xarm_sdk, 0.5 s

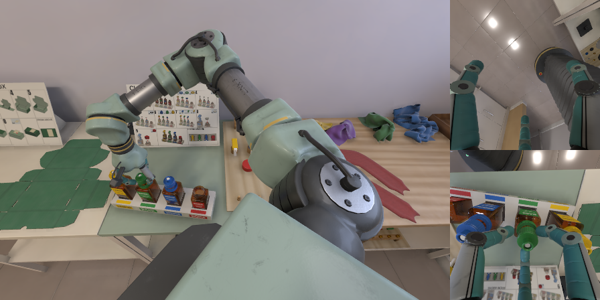R 493 -155 163, 1 -1 -100, 99 15 1, 43, tips 0 -30 146, 25 15 146, -26 15 146. L 304 430 348, 0 0 -100, 50 -87 0, 142, tips 0 82 147, 71 -41 147, -71 -41 147. Base. Head -52 47. Camera 74 -61 659, 41 -54 -74, -79 -61 0
right.set_servo_cartesian([492.8, -154.8, 163.1, 179.6, 0.7, 98.5])
right.set_gripper_position(259)
right.move_thumb(0.0, -29.5, 146.2)
right.move_index(25.4, 14.8, 146.0)
right.move_middle(-26.0, 15.1, 146.3)
left.set_servo_cartesian([304.0, 430.2, 348.4, -180.0, 0.3, 30.0])
left.set_gripper_position(850)
left.move_thumb(0.0, 82.0, 146.6)
left.move_index(71.1, -41.0, 146.5)
left.move_middle(-71.1, -41.0, 146.5)
base.move(0.0, 0.0, 0.0)
head.move(-52.1, 47.3)

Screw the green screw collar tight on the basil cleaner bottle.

right.set_servo_cartesian([493.2, -154.4, 163.3, 179.7, 0.8, 107.8])
right.set_gripper_position(191)
right.move_thumb(0.0, -22.6, 146.2)
right.move_index(23.0, 13.3, 146.2)
right.move_middle(-19.4, 11.7, 146.3)
head.move(-51.9, 47.3)
